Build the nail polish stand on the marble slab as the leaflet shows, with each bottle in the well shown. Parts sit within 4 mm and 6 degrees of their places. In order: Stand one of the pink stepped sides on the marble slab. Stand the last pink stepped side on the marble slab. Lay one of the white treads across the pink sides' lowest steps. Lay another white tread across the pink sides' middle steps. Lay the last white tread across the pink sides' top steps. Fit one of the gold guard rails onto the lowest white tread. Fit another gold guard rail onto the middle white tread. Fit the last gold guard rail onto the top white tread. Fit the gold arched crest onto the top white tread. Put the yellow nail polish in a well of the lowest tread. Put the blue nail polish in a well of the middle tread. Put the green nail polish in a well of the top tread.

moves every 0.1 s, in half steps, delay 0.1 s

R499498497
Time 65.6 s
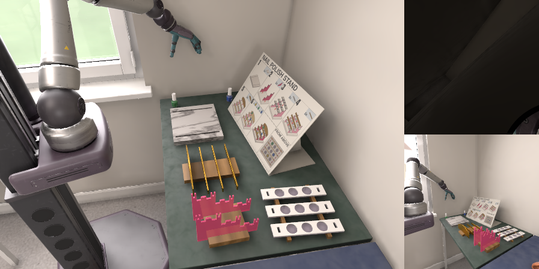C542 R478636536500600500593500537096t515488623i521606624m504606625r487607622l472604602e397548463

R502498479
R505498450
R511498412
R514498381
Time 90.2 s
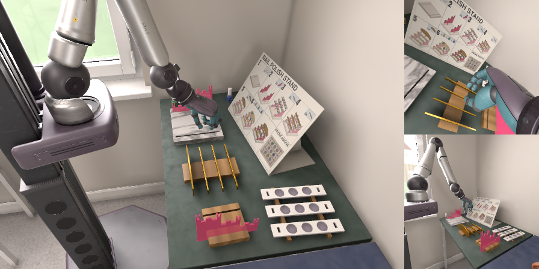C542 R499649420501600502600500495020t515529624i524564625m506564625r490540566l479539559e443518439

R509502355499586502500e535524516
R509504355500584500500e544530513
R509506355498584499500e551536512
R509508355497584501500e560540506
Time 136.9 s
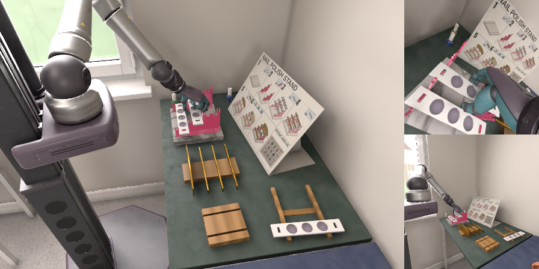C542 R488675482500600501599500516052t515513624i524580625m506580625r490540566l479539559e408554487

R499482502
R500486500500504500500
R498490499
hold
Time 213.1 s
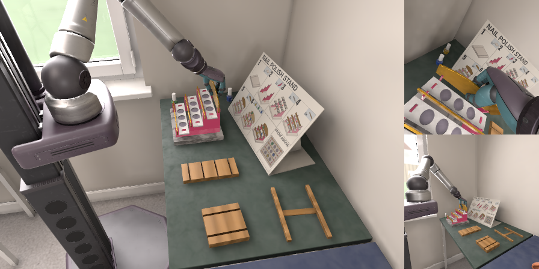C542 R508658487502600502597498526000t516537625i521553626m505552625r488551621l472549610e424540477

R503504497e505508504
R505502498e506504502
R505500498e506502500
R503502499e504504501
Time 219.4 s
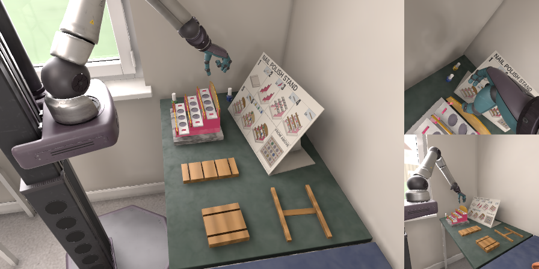C542 R515645512502600501590498543045t515515625i524575626m506576625r490540566l478539560e445529457

R603542592500472500500t500509500i500494500m500495500
R608548587500472500500t500501500i500499500
R608554581502472501500t501503499i500496499m500497499r500501499l500500499
R607562577502472501500t500504500i500498500m500497500r500501500l501500500
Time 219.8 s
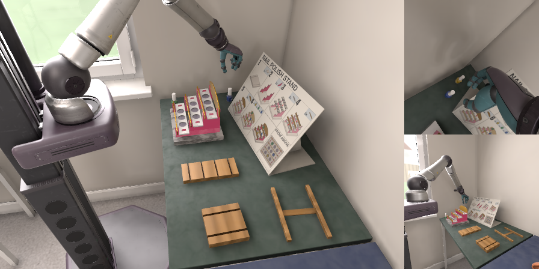C542 R529652525501600500584499555034t515521625i524570626m506571625r490540566l478539560e461540455

R602576568502472501500t500505499i500497499m500498499l501500500
R594586556500474500500t500506499i499498500m500499500r500500498l500501498
R572586537500480500500t500501500i500501500r500500501l500500501
R546576520m500500501l500500501
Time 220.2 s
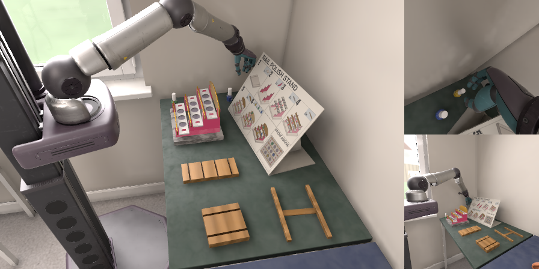C542 R546665537500600500574500567024t515527624i523566625m506568625r490541565l479539558e481572452

R523552507503492499500
R507530503503496499500
hold
hold
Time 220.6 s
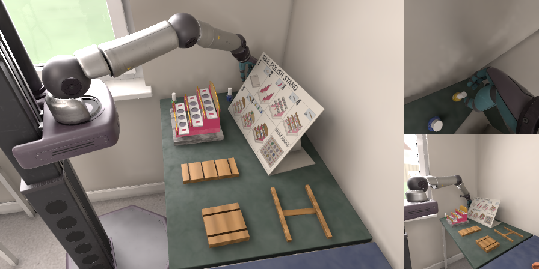C542 R549672539500600501572500570027t515526624i524568625m506568626r490541566l479539560e483581453

hold
hold
R499498497
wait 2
R499498497
R499500497
R499514497
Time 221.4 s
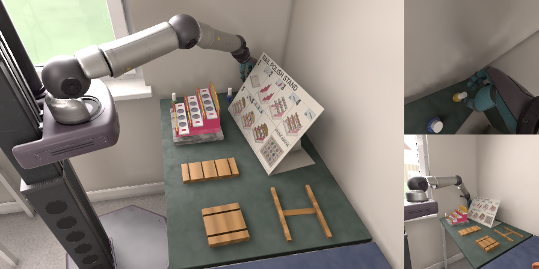C542 R549672539500600501572499570027t515526624i524568625m506568626r490541566l479539560e483581453

R497528497498500499500
R497538497
R497542497
R499536497500500500500
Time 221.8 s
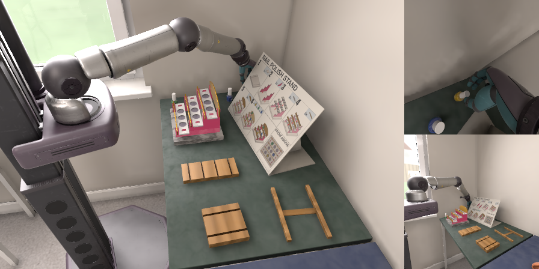C542 R549676539500600500572500570027t515526624i524568625m506568626r490541566l479539560e483584454

R499528497
R499516497
hold
hold
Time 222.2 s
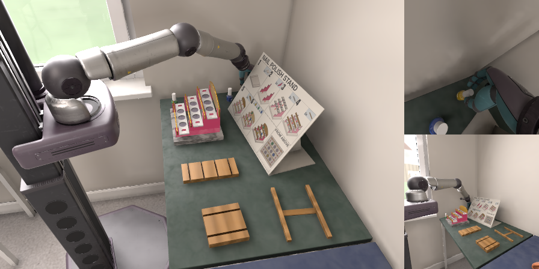C542 R549681539500600500572500570027t515526624i524568625m506568626r490541566l479539560e482588455

Rt500505500i500495500m500495500
hold
Rt500505500i500495500m500494500
Rt500504500i500495500m500494500
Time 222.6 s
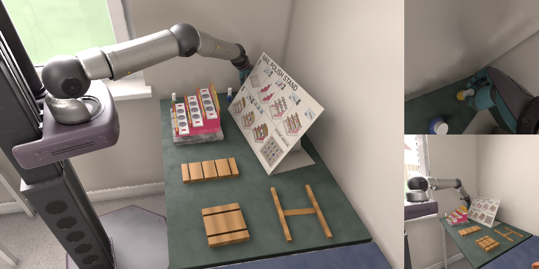C542 R549681539500600500572500570017t515531624i524563625m506563626r490541566l479539560e482589455

Rt500504500i500495500m500494500
Rt500502500i500495500m500494500
Rt500499500i500495500m500500499
Ri500494500
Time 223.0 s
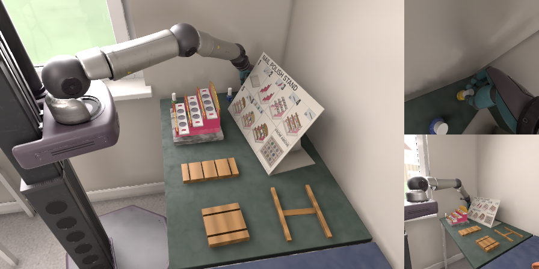C542 R549681539500600500572500570012t515531625i524558626m506558626r490541566l479539560e482589455

Rt500507498i499499499m500496498r500500499
Rt501511498i499499499m500494499r500500497l500500497
Rt501508498i499500499m500496499
Rm500496499r500500497
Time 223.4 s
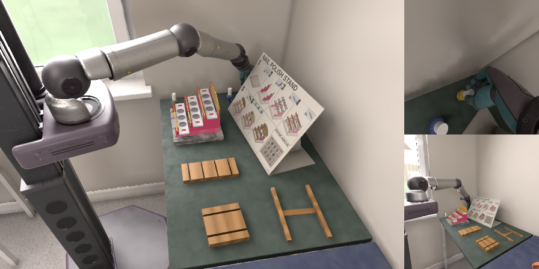C542 R549681539500600500572500570011t515532625i524558626m506558626r490541564l479539558e482589455

Rt500507498i499497499m500495498r500500497l500501498
Rt500508498l501501498
Rr500500497l501501498
Rr499501498l500501498
Rr499501498
Rl500500498
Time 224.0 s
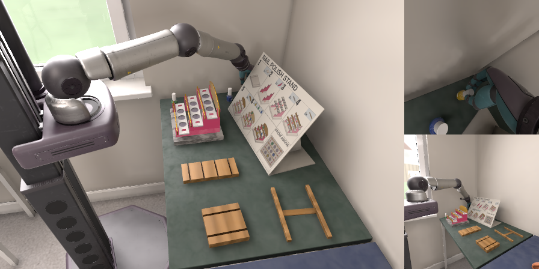C542 R549681539500600500572500570011t516532625i524558626m507558626r490541559l478541553e482589455

Rt500509498r500501498
hold
R496496499i500496499m499494498
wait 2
Rl500501499
